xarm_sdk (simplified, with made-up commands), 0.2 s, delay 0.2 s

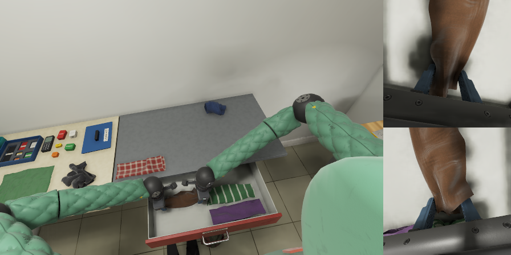R 530 73 649, 2 18 -98, 99 -11 0, 45. L 551 255 649, 0 -5 -100, -99 12 0, 46. Base. Camera 145 148 1645, 64 -13 -75, -28 -96 -7
right.set_servo_cartesian([529.9, 73.0, 648.6, -180.0, -10.7, 83.6])
right.set_gripper_position(348)
left.set_servo_cartesian([551.3, 255.0, 649.5, -179.9, -3.0, -96.8])
left.set_gripper_position(353)
base.move(0.0, 0.0, 0.0)

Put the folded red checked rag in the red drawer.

right.set_servo_cartesian([529.9, 73.1, 651.6, -179.9, -10.6, 83.5])
right.set_gripper_position(619)
left.set_servo_cartesian([551.2, 254.6, 651.4, -180.0, -3.1, -97.3])
left.set_gripper_position(616)
